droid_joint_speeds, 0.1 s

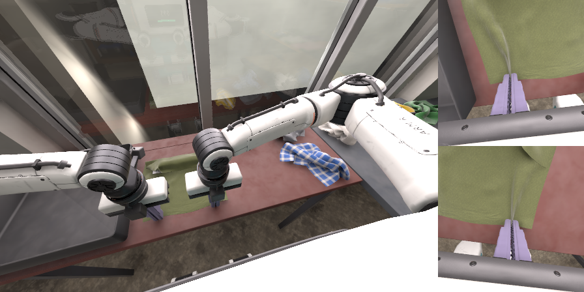R joints 86 23 -99 122 81 -83 99, 315 -49 813, 0 0 -100, 0 -100 0, 3. L joints 91 39 -105 129 82 -78 91, 319 126 814, 0 0 -100, 0 -100 0, 3. Torso joints 310. Base. Head -14 49. Camera 145 -19 1277, 64 -16 -75, -25 -97 0

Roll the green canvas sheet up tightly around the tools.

[0.01, -0.12, 0.00, -0.09, 0.04, -0.05, 0.03, 1.00, -0.01, -0.02, 0.01, 0.04, -0.05, 0.02, 0.07, 1.00, 0.000, 0.000, 0.000, 0.00, 0.00, 0.00]
